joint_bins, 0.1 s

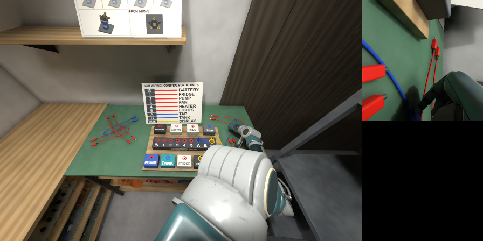R joints -34 20 64 78 63 -30 -86, 96 -728 817, -10 -66 -74, 99 -16 1, 13, tips 15 27 125, 15 67 126, 7 43 74, -10 41 66, -21 39 59. Torso joints 802. Base. Head -54 49. Camera 95 -68 1521, 39 -52 -76, -80 -59 0

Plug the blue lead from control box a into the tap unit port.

128 128 128 128 128 128 128 35 128 128 128 128 128 128 128 128 128 128 128 128 128 128 128 128 128 128 128 128 128
